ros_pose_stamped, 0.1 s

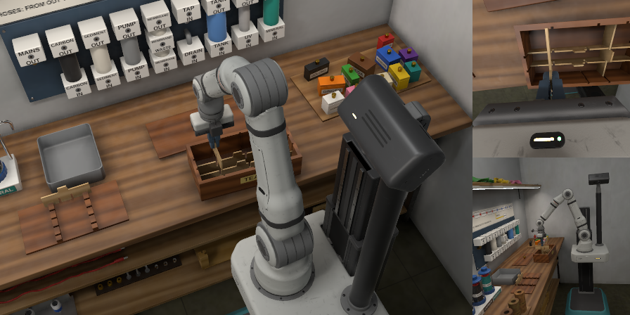R 84 -410 165, 0 0 -100, -100 6 0, 3. Base. Camera 404 638 1463, -21 -59 -78, -92 38 -3
pose: {position: {x: 0.0842, y: -0.4095, z: 0.1652}, orientation: {x: -0.686, y: 0.727, z: 0.002, w: 0.002}}
gripper: {position: 0.0033}
base: {forward: 0.0000, left: 0.0000, turn_left: 0.000}

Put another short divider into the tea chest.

pose: {position: {x: 0.0768, y: -0.4097, z: 0.1521}, orientation: {x: -0.677, y: 0.736, z: 0.002, w: 0.002}}
gripper: {position: 0.0003}
